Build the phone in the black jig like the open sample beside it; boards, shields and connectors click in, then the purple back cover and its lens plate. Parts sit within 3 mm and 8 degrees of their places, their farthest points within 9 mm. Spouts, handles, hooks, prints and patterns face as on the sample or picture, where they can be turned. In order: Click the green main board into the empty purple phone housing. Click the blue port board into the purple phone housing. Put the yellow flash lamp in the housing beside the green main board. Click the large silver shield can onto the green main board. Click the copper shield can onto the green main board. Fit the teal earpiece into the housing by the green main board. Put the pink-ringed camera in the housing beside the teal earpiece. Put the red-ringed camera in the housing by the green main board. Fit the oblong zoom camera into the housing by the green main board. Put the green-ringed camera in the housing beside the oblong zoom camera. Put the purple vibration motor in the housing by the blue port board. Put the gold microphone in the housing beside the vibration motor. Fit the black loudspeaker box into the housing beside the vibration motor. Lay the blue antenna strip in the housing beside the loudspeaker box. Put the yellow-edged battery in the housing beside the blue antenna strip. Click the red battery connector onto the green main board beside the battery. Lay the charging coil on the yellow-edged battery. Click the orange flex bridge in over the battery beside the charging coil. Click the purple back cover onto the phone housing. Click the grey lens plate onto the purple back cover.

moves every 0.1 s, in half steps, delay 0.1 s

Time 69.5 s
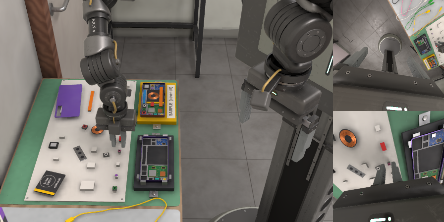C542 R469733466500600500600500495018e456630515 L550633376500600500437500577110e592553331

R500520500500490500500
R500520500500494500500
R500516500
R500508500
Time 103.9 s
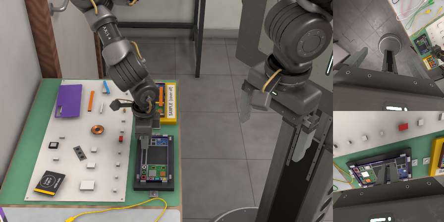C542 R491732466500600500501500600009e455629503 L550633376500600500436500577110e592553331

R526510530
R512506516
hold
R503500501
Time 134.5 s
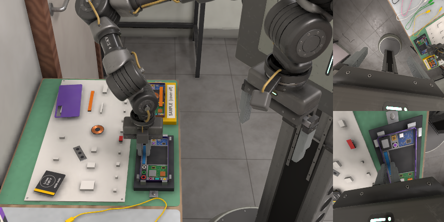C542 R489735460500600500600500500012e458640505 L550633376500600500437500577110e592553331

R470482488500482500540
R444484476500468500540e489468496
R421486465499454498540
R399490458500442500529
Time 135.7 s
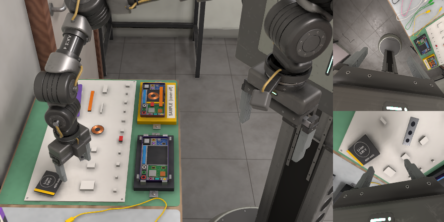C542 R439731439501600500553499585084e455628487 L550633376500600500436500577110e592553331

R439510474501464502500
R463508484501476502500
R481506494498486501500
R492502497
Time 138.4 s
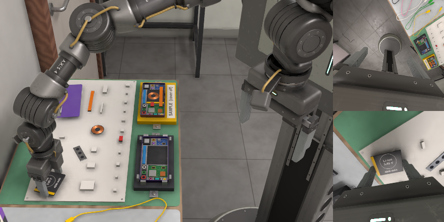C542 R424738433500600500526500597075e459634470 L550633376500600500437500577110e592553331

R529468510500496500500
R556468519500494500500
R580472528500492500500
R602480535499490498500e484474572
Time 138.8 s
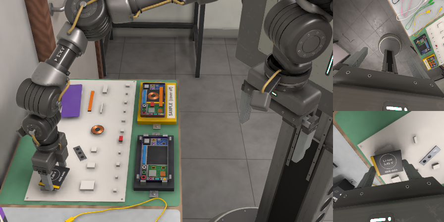C542 R430732435500600500524500597075e456628479 L550633376500600500436500577110e592553331

R611486540499490498500
R616492541501490497500
R619498542502490499500
R619500540502488499500
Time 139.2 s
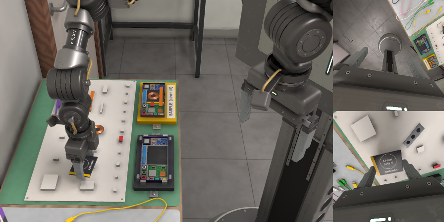C542 R451729443500600500517500599075e454625492 L550633376500600500436500577110e592553331

R618502541499488498500e502508521
R618504541499488498500
R618506541501488497500
R611510537502490499500
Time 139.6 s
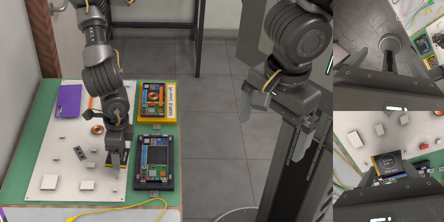C542 R474730451500600500509500600075e454627498 L550633376500600500436500577110e592553331

R599514534500492500500
R580514528500492500500
R562512521
R539508512501496497500
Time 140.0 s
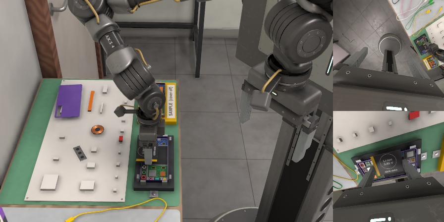C542 R495732458500600500503500600075e455634495 L550633376500600500437500577110e592553331

R522506509
hold
hold
R500500500
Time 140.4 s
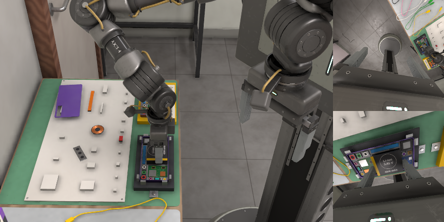C542 R500733460501600500501500600075e456636494 L550633376500600500437500577110e592553331

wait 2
R500506500
R500514500e502504495
R500518500
R500514500498498501500
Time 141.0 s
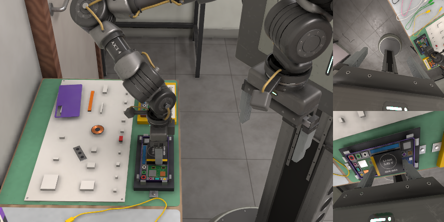C542 R500735460501600500501500600075e456637493 L550633376500600500437500577110e592553331

R500508500
R500504500
hold
hold
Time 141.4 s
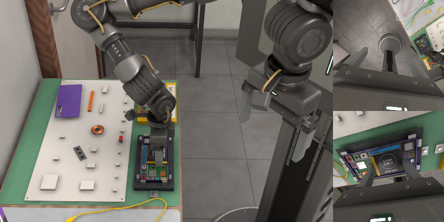C542 R500737460500600500500500600075e457638494 L550633376500600500436500577110e592553331

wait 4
R502500499
hold
hold
hold
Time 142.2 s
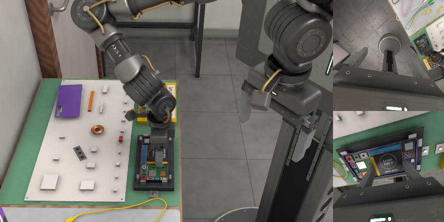C542 R500737460500600500500500600075e457638494 L550633376500600500436500577110e592553331

R500500500500500500505
hold
hold
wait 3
R500488500
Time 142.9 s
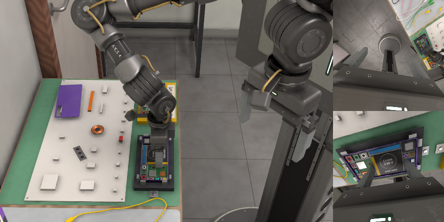C542 R500737459500600500500500600080e457638494 L550633376500600500437500577110e592553331

R498478501500500500460
R495474503500492500460
R488478508500480500460
R474482515500460500460
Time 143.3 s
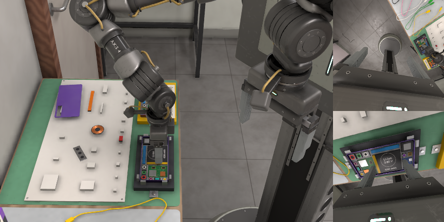C542 R500733460500600500496500600067e456636494 L550633376500600500436500577110e592553331

R461486521501444502460
R452490525500432500500
R447492528500424500500
R446496531500420500500e499472558
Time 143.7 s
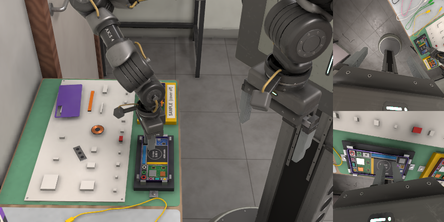C542 R491730464500600500457500590020e455631502 L550633376500600500437500577110e592553331

R446498531500418500500
R445502529500418500500
R446504531500418500500
R449508527500422500500
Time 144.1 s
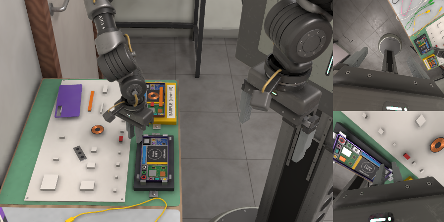C542 R480730470500600500415500553020e455626514 L550633376500600500436500577110e592553331

R452510525500428500500
R461510521500442500500e503488521
R472508516501456502500
R482506509501472502500
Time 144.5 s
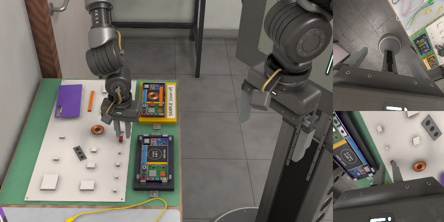C542 R471732475500600500401500510020e456624520 L550633376500600500436500577110e592553331

R491504504500484500500
R496502502
hold
hold
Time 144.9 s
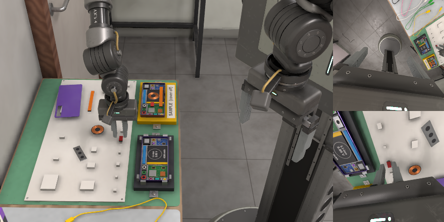C542 R470733476500600501400500500020e457624521 L550633376500600500437500577110e592553331

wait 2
R500504500
R501512502
R501518502
R501522502
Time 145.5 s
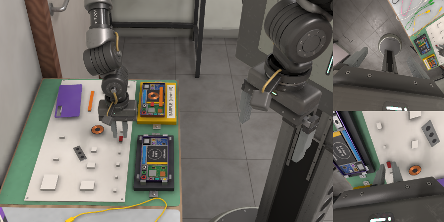C542 R470734476500600501400500500020e457624521 L550633376500600500437500577110e592553331

R498518501
R500514500
R500508500
R500504500
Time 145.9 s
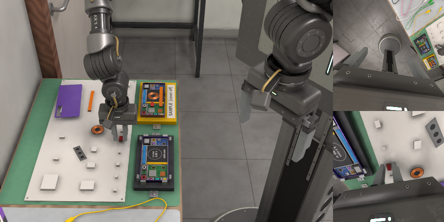C542 R470738476500600501400500500020e457627520 L550633376500600500437500577110e592553331

hold
hold
R500500500500498500489
hold
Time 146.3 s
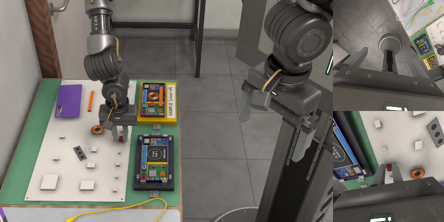C542 R470738476500600501400500500020e457627520 L550633376500600500436500577110e592553331

hold
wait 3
R500490500
R502480499
R509470491
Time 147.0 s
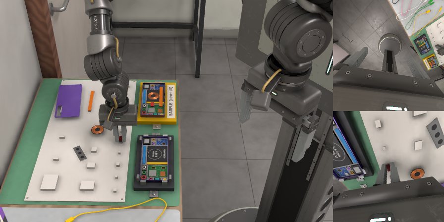C542 R470738476500600501400500499011e457627520 L550633376500600500437500577110e592553331

R521468479
R538468459500502500500
R552472441
R562484427e485504405
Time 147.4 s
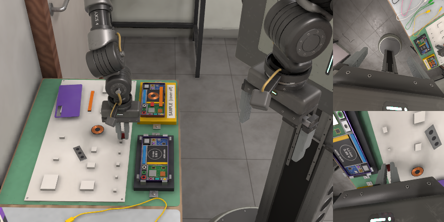C542 R473732472500600500400500500011e456625518 L550633376500600500437500577110e592553331

R571494421
R571504423
R565512428
R553514441
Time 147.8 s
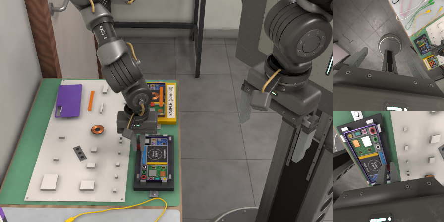C542 R487730457500600500400500500011e454627497 L550633376500600500436500577110e592553331

R541514456
R527510473
R515506486
hold
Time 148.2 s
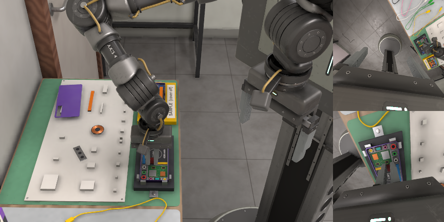C542 R496733448500600501400500500011e456632483 L550633376500600500437500577110e592553331

hold
hold
hold
hold
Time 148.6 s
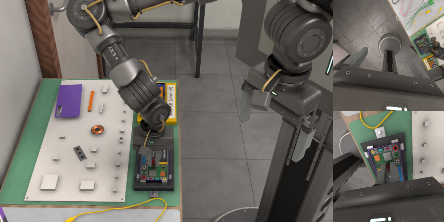C542 R496733447500600500400500500011e456632482 L550633376500600500437500577110e592553331

R500506500
R501512502
R501516502498502501500
R501514502
R501510502500500500500
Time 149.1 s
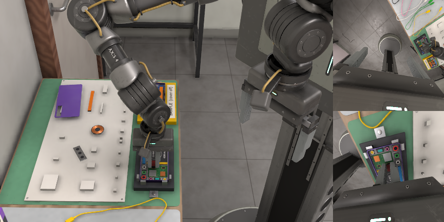C542 R496735447500600500400500501011e457634482 L550633376500600500436500577110e592553331

R500504500500498500505
hold
hold
hold
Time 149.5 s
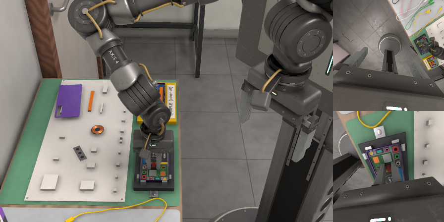C542 R496736447500600500400500500016e457635483 L550633376500600500436500577110e592553331

hold
R500494500
R500490500500502500484
R500492500
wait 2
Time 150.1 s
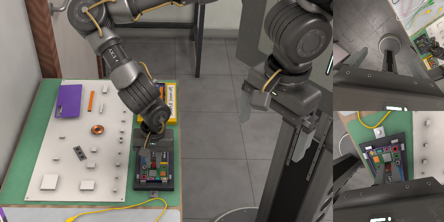C542 R496735447500600500400500501010e457634483 L550633376500600500436500577110e592553331

hold
hold
R501502502
R499506503
R499510503
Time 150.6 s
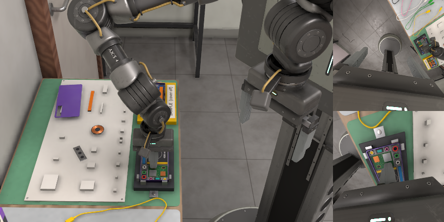C542 R496735447500600500400500501000e457634483 L550633376500600500437500577110e592553331

R501510502
R501514502
R501520502502498499500
R501522502
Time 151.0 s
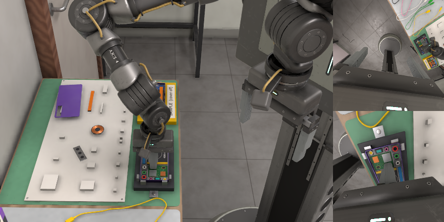C542 R496736448500600499400500501000e457635483 L550633376500600500436500577110e592553331

R501526502
R501528502
Re505514496
hold
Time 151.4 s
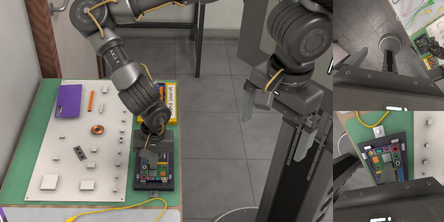C542 R496736447499600500400499500000e457635483 L551633376500600500437500577110e592553331

hold
hold
R501520502
R501512502
R501498502
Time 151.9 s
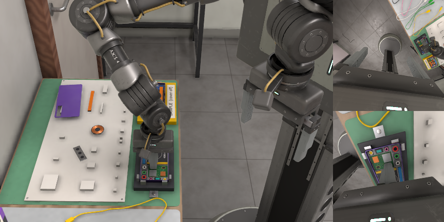C542 R496736447499600500400499500000e457635482 L551633376500600500437500577110e592553331

R499486503500502500540
R491476509500510500540
R481474520500522500540
R462480536500540500535
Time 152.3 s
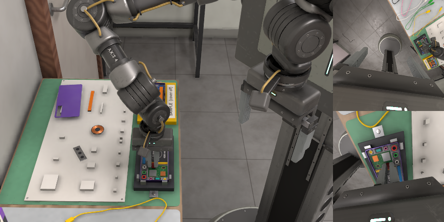C542 R495734448500600500400500503015e456633483 L550633376500600500436500577110e592553331

R442486550500556500500
R428490562500568500500
R419494571500576500500e499474612
R416496574500580500500e505474611
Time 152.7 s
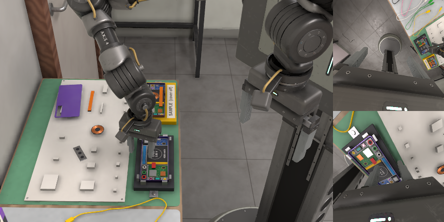C542 R485730457500600500407500537050e454628499 L550633376500600500436500577110e592553331

R418498573498580501500e513480605
R418502573501582502500e516484592
R418506573500582500500e520488582
R422510569500576500500
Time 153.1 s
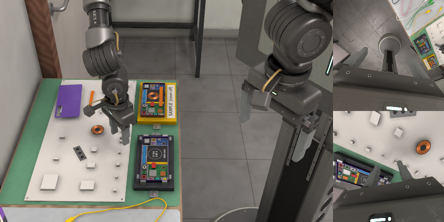C542 R468730472500600500442500582050e456624520 L550633376500600500437500577110e592553331

R429514564500568500500
R441514553501556502500
R455512540501544502500
R474508524501528502500
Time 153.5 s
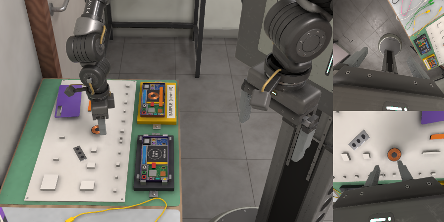C542 R454733485500600500487500599050e460623532 L550633376500600500437500577110e592553331

R486504511500514500500
hold
hold
R500500500
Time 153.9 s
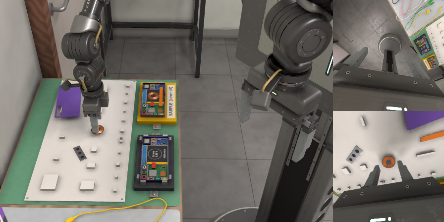C542 R450734489500600500501500600050e461624534 L550633376500600500436500577110e592553331

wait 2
R500506500
R500512500
R500518500
R500520500
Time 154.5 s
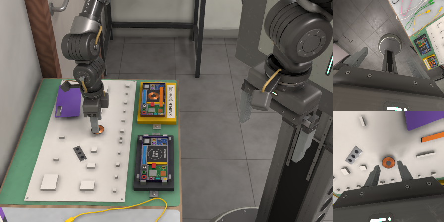C542 R450735489500600500500500600050e461624533 L550633376500600500437500577110e592553331

R500520500
R500516500
hold
R502504499
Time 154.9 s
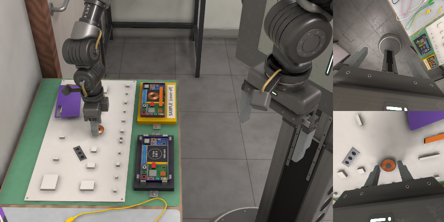C542 R449739489500600500500500600050e461627532 L550633376500600500437500577110e592553331

hold
hold
hold
R500500500500502500497
hold
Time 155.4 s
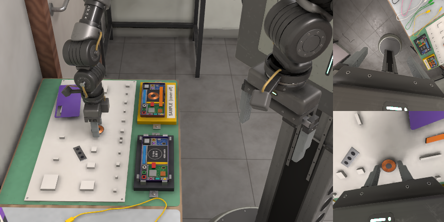C542 R450739489500600500500500600050e460627532 L550633376500600500436500577110e592553331

R500500500500500500500
R500498500500500500497
hold
R500500500500500500497
